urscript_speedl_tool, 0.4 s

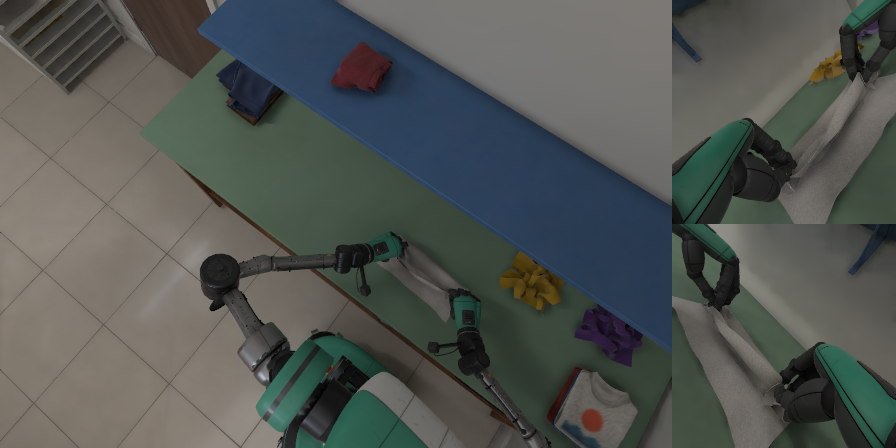R 348 1191 106, 1 90 43, 8 -43 90, 0, tips 18 49 121, 21 61 127, 4 44 124, -12 47 122, -27 49 109. L 191 1191 241, 42 90 13, -84 44 -31, 0, tips 14 -48 120, 23 -52 126, 5 -54 125, -13 -47 122, -28 -49 109. Base. Camera 1219, 0 96 27, 100 0 0

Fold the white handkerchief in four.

speedl(in_tool([-0.001, 0.002, 0.002, 0.06, 0.00, 0.00]), a=5) # right
rq_move(255) # right
set_thumb([0.000, 0.000, 0.000]) # right
set_index([0.000, 0.000, 0.000]) # right
set_middle([0.000, 0.000, 0.000]) # right
set_ring([0.000, 0.000, 0.000]) # right
set_little([0.000, 0.000, 0.000]) # right
speedl(in_tool([0.000, -0.003, 0.003, -0.06, -0.01, 0.00]), a=5) # left
rq_move(255) # left
set_thumb([0.000, 0.000, 0.000]) # left
set_index([0.000, 0.000, 0.000]) # left
set_middle([0.000, 0.000, 0.000]) # left
set_ring([0.000, 0.000, 0.000]) # left
set_little([0.000, 0.000, 0.000]) # left
set_base([0.000, 0.000, 0.000])
